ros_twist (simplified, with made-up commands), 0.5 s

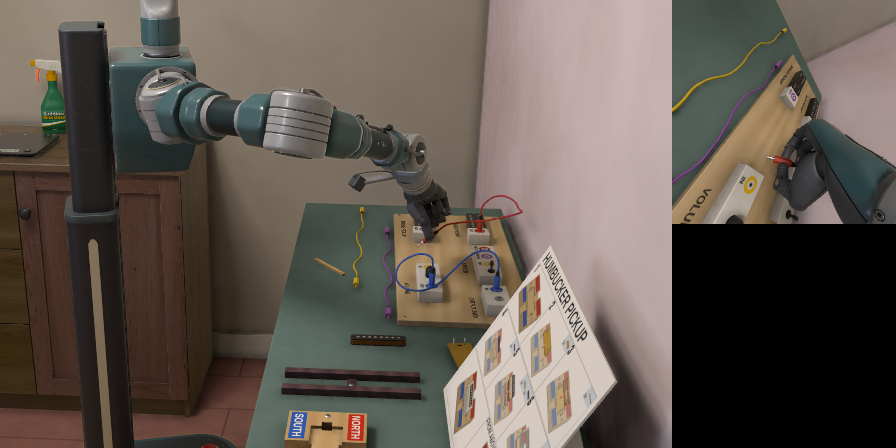R 552 -206 74, 32 -25 -91, 34 93 -13, 0, tips 18 36 107, 19 55 108, 7 45 63, -10 42 56, -22 42 51. Base. Camera 1 -1804 713, 20 92 -34, 98 -21 2

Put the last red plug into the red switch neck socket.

twist: {linear: {x: 0.111, y: 0.024, z: 0.025}, angular: {x: -0.19, y: -0.62, z: -0.33}}
gripper: {position: 0.000}
thumb: {thumb_x: 0.000, thumb_y: 0.000, thumb_z: 0.000}
index: {index_x: 0.000, index_y: 0.000, index_z: 0.000}
middle: {middle_x: 0.000, middle_y: 0.000, middle_z: 0.000}
ring: {ring_x: 0.000, ring_y: 0.000, ring_z: 0.000}
little: {little_x: 0.000, little_y: 0.000, little_z: 0.000}
cmd_vel: {linear: {x: 0.000, y: 0.000}, angular: {z: 0.000}}
